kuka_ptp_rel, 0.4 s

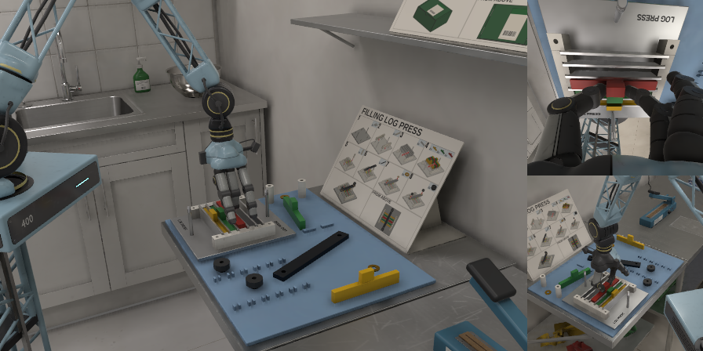R joints -66 35 -28 123 27 28 71, 463 354 891, 4 -4 -100, 62 -78 6, 26, tips 0 -25 175, 30 94 176, 0 24 177, -30 106 172. Torso joints 523. Camera 896 -881 1489, -24 90 -37, 97 24 -4

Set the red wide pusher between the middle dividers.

PTP_REL {A1 0.55, A2 0.80, A3 0.71, A4 -0.08, A5 0.57, A6 -0.76, A7 -0.41}
GRIP(11.2)
